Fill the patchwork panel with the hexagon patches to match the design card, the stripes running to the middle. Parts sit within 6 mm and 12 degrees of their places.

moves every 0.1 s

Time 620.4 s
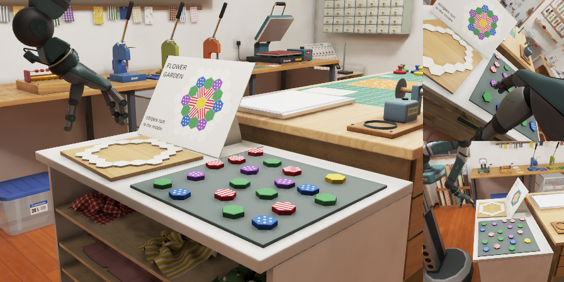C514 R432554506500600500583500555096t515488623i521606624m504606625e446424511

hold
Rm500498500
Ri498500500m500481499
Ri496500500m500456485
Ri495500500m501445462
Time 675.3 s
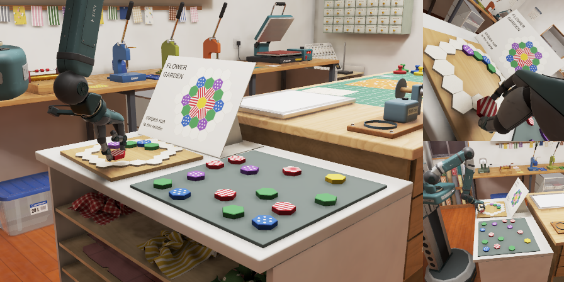C514 R435583551512599512547484587024t515520624i515573625m506544565e427449533

R509499557502494500500
R510499557502495499500
R510499557502496499500
R509499554501496500500
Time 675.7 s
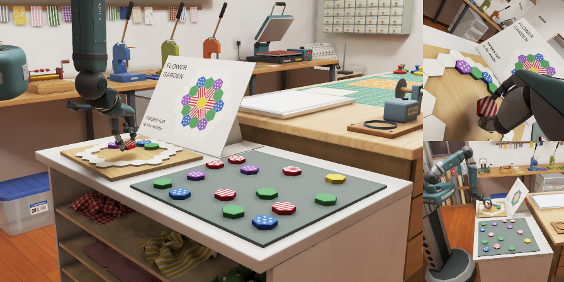C514 R439583575512598515540482590024t515520624i515573625m506544565e422448535

R508500549501497500500
R506502538501498500500
R504506525501498500500
R502506514
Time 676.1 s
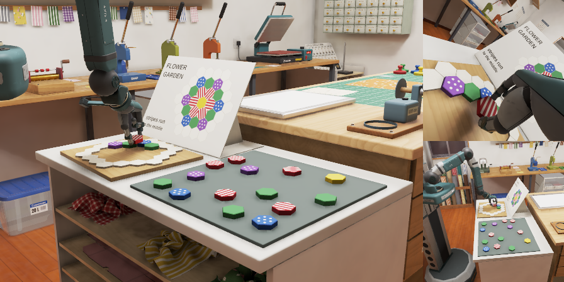C514 R441584592511598516537481591024t515520624i515573625m506544565e420452538

R500504505
R500502501
hold
hold
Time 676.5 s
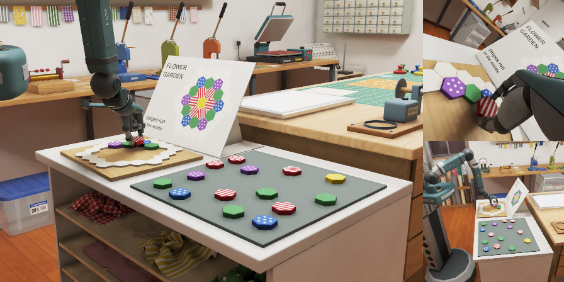C514 R441585594511598516537481591024t515520624i515573625m506544565e420453539

hold
R499501499501500499500
R499503498501499499500
R500507499
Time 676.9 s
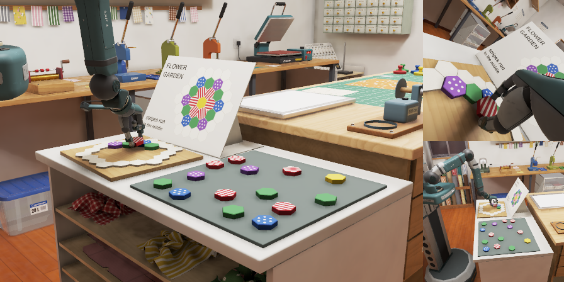C514 R441586593512598517536480591024t515520624i515573625m506544565e420454539

R500509500
R501508501
R501505501500500500500
hold
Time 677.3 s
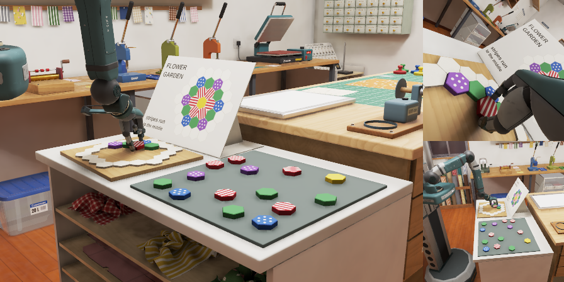C514 R441589594512598517536480591024t515520624i515573625m506544565e421457540

R500501500
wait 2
Rt500505499i501495499m500501500
Rt500502500i500498500
R500500500t500499500i500501500m500499500
Rt500497500i500503500m500499500
Rt500495500i500505500
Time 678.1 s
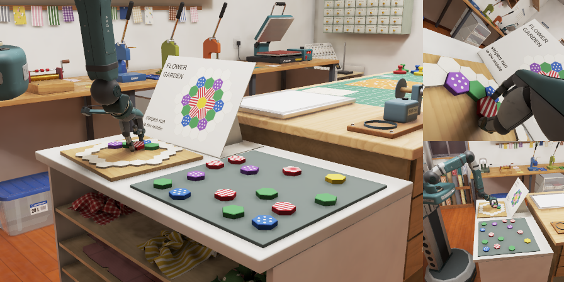C514 R441589594512598517536480591026t515519624i515575625m506543565e421457540

Rt500494500i500505500m500500504
Rt500494500m500500506
Rt500494500i500501500m500500506
Rt501495500m500500505
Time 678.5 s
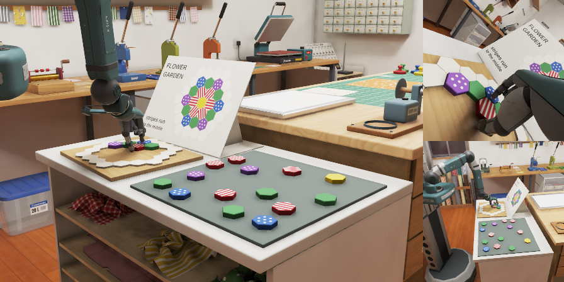C514 R441589594512598517536480591032t515514624i515580625m506543570e421457540

R500500500m500500504
R500498500
R500492500
R501486499t500501500
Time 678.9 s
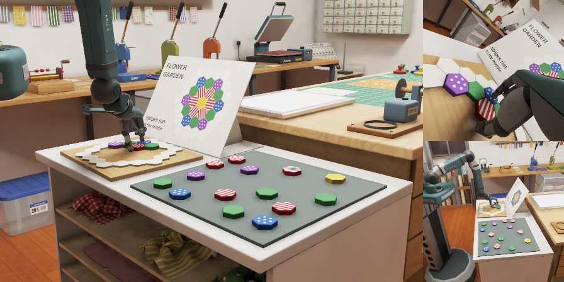C514 R441588594512598517536480591035t515511624i515580625m506543574e420456540

R505485496499501500500t500502500
R510488492499502500500
R520493484499504499500t499502500
R529497476498506499500
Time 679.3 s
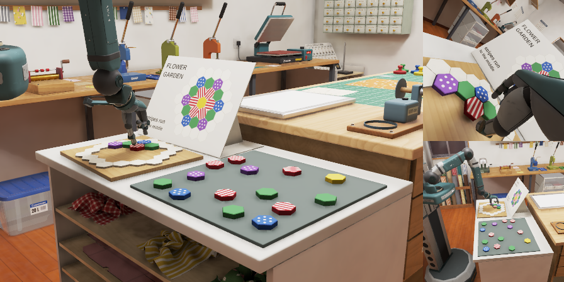C514 R446583590513598515538481590034t515513624i515580625m506543574e422451537

R538499470497508499500t500501500
R544500467496509499500
R547500465495509499500
R547500466495509499500
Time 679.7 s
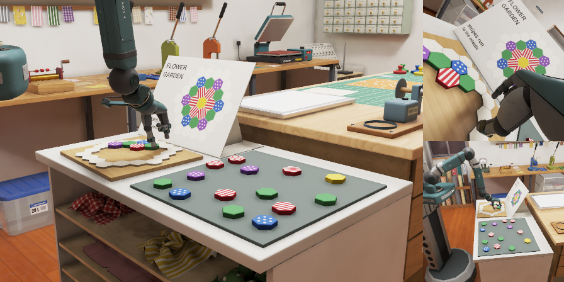C514 R461583579515598510548484587033t515513624i515580625m506543574e432449530

R548500466496509499500
R549500466496509500500
R550500467496509500500
R550499467496509500500
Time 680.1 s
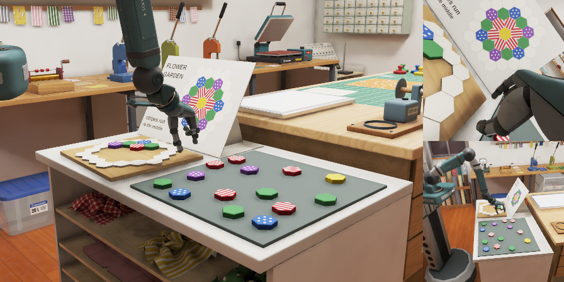C514 R483583564516599501560490579033t515513624i515580625m506543574e442449521

R550500467496508499500
R550500467496507499500
R550500467496507500500
R549500468497507500500
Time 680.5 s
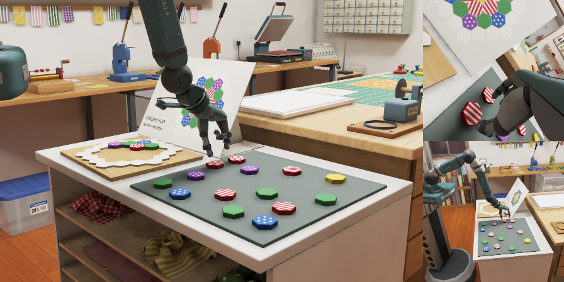C514 R504583551516598493568494573033t515513624i515580625m506543574e451451512

R543502471497506500500
R536506475497505500500
R525512482498503500500
R515517489499502500500
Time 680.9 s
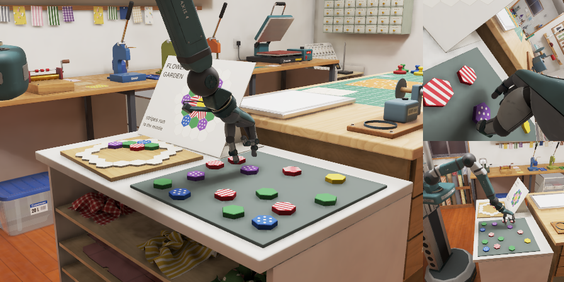C514 R519586542515598488573497568033t515513624i515580625m506543574e457456506

R507517495
R502514498
R500509499
hold
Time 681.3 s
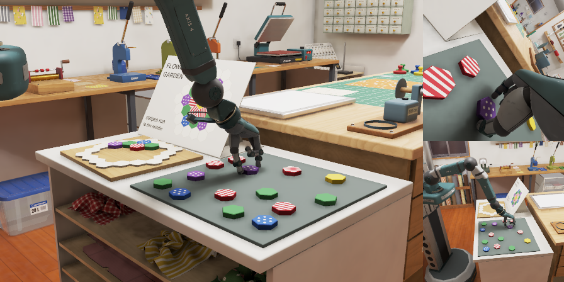C514 R521591540515598488574497567033t515513624i515580625m506543574e459461506

R500501500
hold
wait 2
Rt500505500i500495500
hold
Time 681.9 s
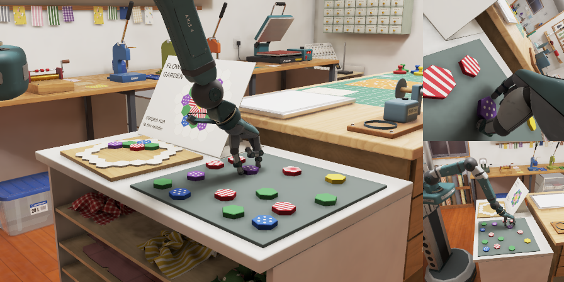C514 R521592540515598488574497567029t515516624i515577625m506543574e460462506

Ri500495500
Rt500504500i500495500
Ri500495500
Rt499500500i500498500
Rt500504499i501495499m500500499
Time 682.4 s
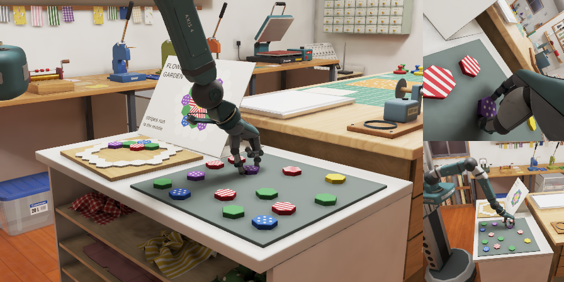C514 R521592540515598488574497567025t515518624i515574626m506543574e459462506

Rt500506499i501493499m500500497
R500498499t501508499i501493499
R500494499m500500497
R499487500m500500497
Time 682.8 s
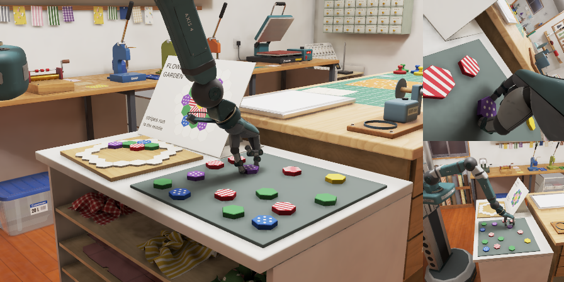C514 R521591540515598488574497567024t515519624i515572625m506543571e459461506

R498481502m500500497
R491480505500499500500
R481485510501497500500m500500497
R470491516501495500500
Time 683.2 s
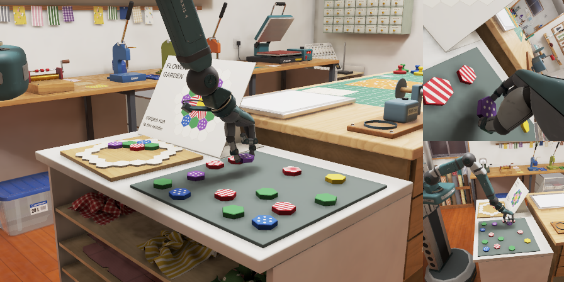C514 R517583542516598489573496569024t515519624i515573625m507543568e456453506

R460497522501493500500
R453499527501492500500m500501498
R450500529502491500500
R451500531502491500500
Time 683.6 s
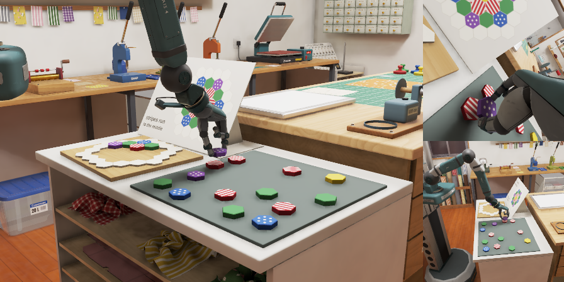C514 R498582552517598492565494576024t515519624i515573625m507544565e449449513

R451501532502490501500
R453501535501490501500
R454500537502489501500
R456499540502489500500
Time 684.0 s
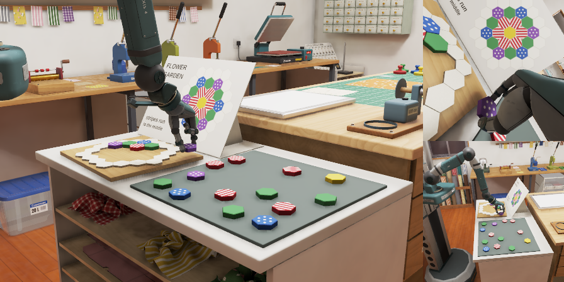C514 R481583564518598496554493584024t515519624i515573625m507544565e440448523

R458500542502489501500
R462501540502491501500
R468502536502492501500
R476505529501494501500
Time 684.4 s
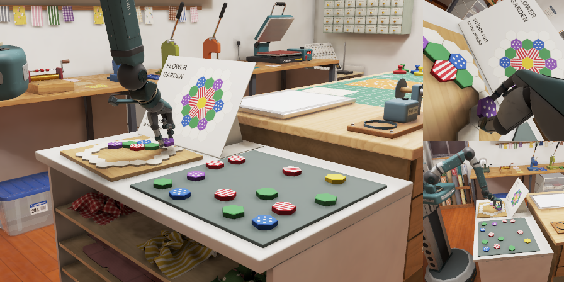C514 R463583582517598502541491591024t515519624i515573625m507544565e431449531

R484508519501496501500
R491508510501498500500
R496505504
hold
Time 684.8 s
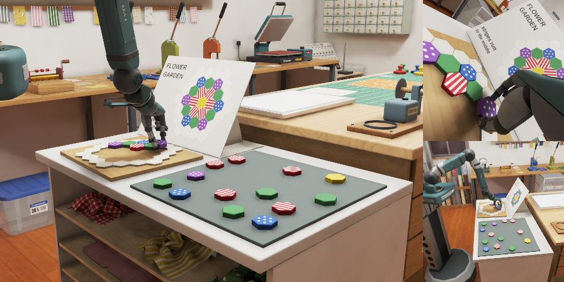C514 R459586587517599503537491592024t515519624i515573625m507544565e429452534

hold
hold
R500501500
R500504500500500501500
R500507500
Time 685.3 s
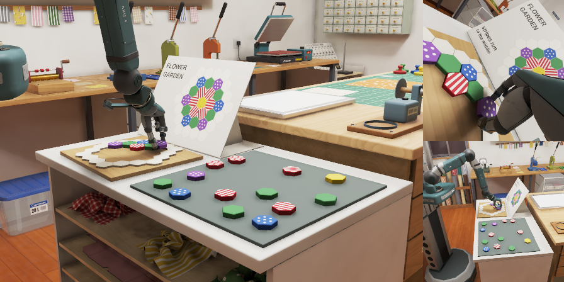C514 R459587587516599503537491592024t515519624i515573625m507544565e429453534

R500508500
R501507500500500500500
R501505500
hold
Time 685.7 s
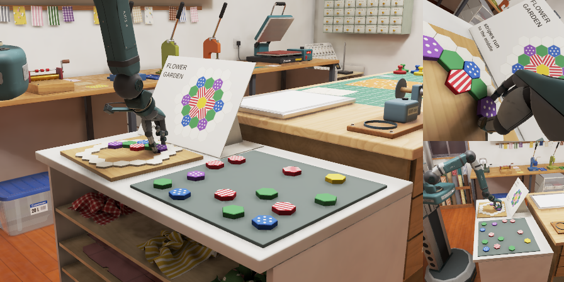C514 R459590587516599503537491592024t515519624i515573625m507544565e429456535

R500501500
hold
Rt502507499
Rt501505499i500495499
Rt500502500i500498500
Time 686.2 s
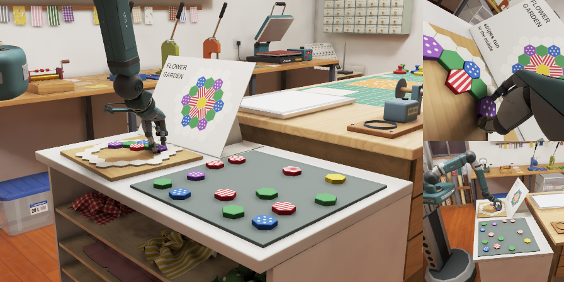C514 R459590587516599503537491592024t516519624i515572625m507544565e429456535

Rt499499500i500501500
Rt499497500i500504500
Rt499495500i500506500
Rt500495500i501508500m500499504
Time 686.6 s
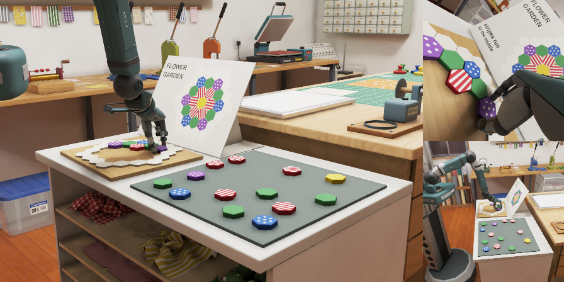C514 R459590587516599503537491592029t515515624i515575625m507544565e429456535

Rt500498500i500507500m500500506
Rm500499507
Ri499500500m500500505
R500499500i500498500m500500504
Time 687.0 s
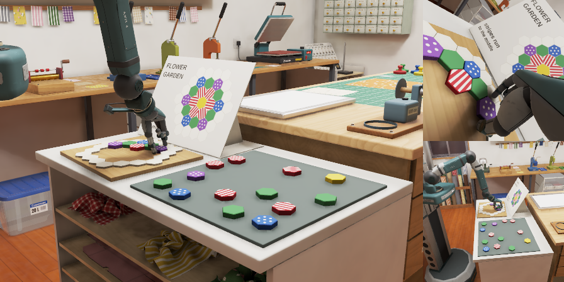C514 R459590587516599503537491592034t515514624i515582625m507543572e429456535

R500497500
R500491500
R501486499
R503484496500502501500
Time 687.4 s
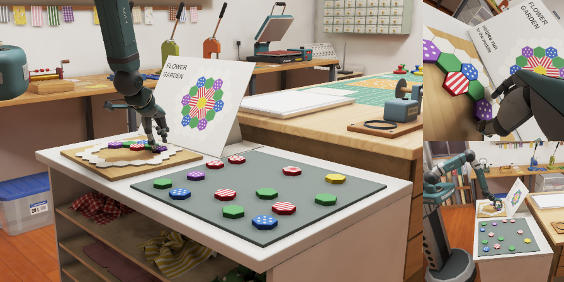C514 R459587587516599503537491592033t515513624i515580625m506543574e429453534

R507486491500504502500
R513491482501508503500
R519496473502512505500
R523499466503516506500
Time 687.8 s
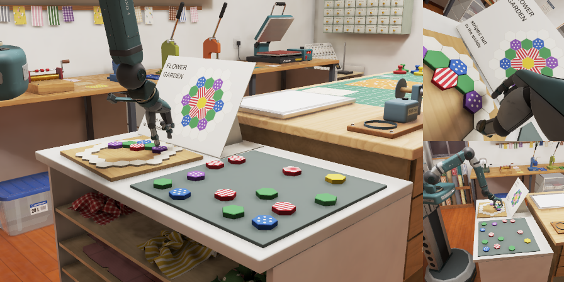C514 R464583580512599503548492587033t515513624i515580625m506543574e432448530

R525500463503517506500
R525500461504518506500
R524500460504518506500
R523500460504518506500
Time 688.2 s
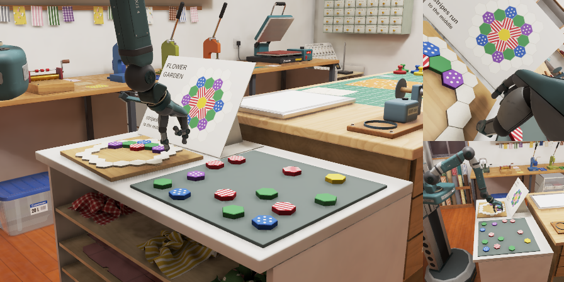C514 R474583565504600506569493572033t515513624i515580625m506543574e439447522

R522500460505518505500
R521501460505518505500
R520500461505518505500
R519500461506518504500
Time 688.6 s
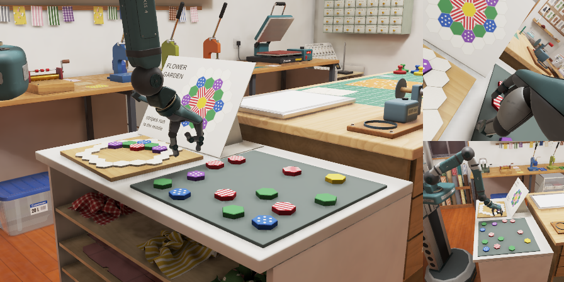C514 R482583549498599513586495550033t515513624i515580625m506543574e446446514

R518500461506518503500
R517501460506518503500
R517501460507518503500
R516501460507518503500
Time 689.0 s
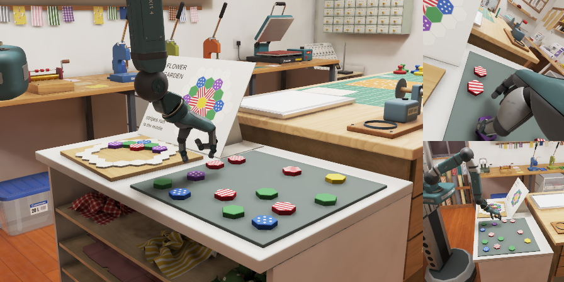C514 R489583534498597523597496525033t515513624i515580625m506543574e453446505

R515500461507518502500
R514500460507518501500
R514501460507518501500
R513501460507518500500
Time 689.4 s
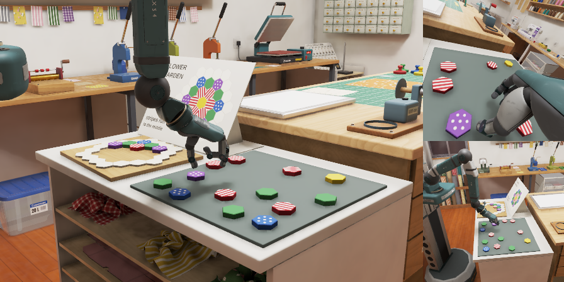C514 R496583519503594533600497498033t515513624i515580625m506543574e458447496

R513501459508518500500
R512501459508518499500
R511503461507517499500
R509507467505513499500
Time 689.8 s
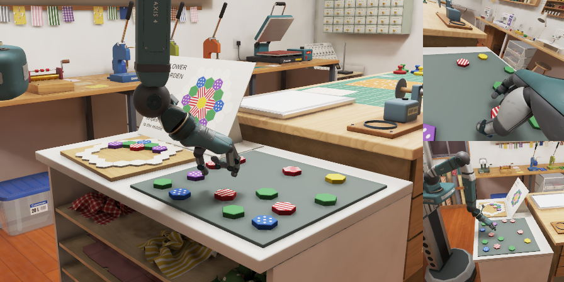C514 R501583503513590542596499472033t515513624i515580625m506543574e463450485

R507512475504510499500
R504516485502506499500
R502518492501503499500
R501515497
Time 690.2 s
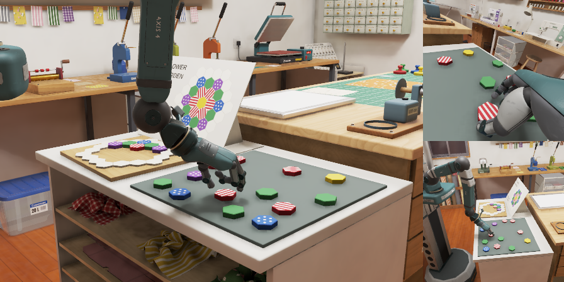C514 R504589496518588544593499463033t515513624i515580625m506543574e467457481

R500511498
R500505499
hold
hold
Rt500505500i500495500
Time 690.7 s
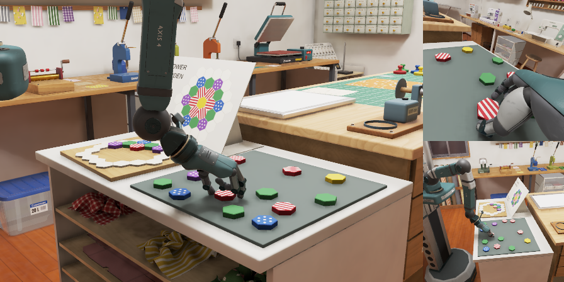C514 R504592496519588544593499463033t515513624i515580625m506543574e468460481

hold
Ri500495500
Rt500504500i500495500
Rt500504500i500495500
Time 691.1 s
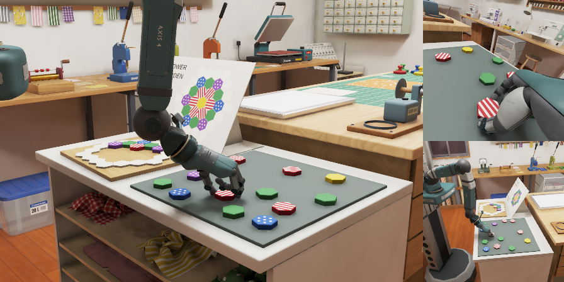C514 R504592496519588544593499463025t516518624i515573626m507543574e468460481

Rt500499500i500499500
Rt500503499i501496499m500500499
Rt500506499i501494499m500500497
Rt500507499
R500500501497497501500t500507499i500494499m500500497
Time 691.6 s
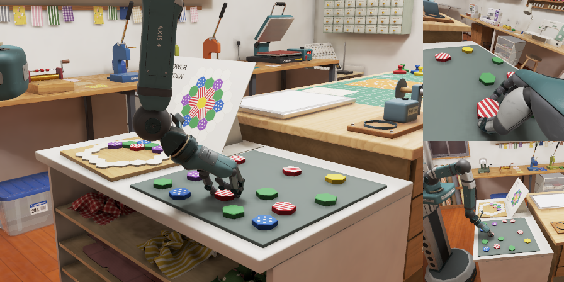C514 R504592496519588544593499463024t515518624i516572625m507543572e468460481

R501500501494494503500m500500497
R502499502490490504500m500500497
R502499502488487504500m500500497
R502499502487486503500
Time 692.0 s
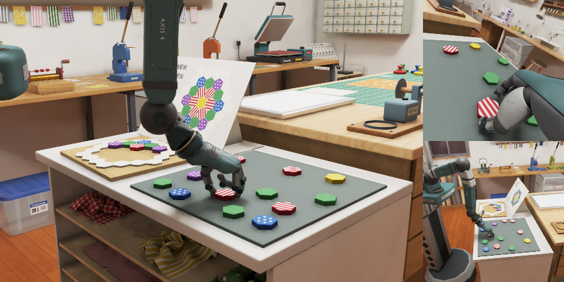C514 R504592496510594534597499475024t516519624i515572625m507544568e466456482

R501499502487485503500m500500497
R501499503487484502500
R501499503488484501500
R500500503488484501500
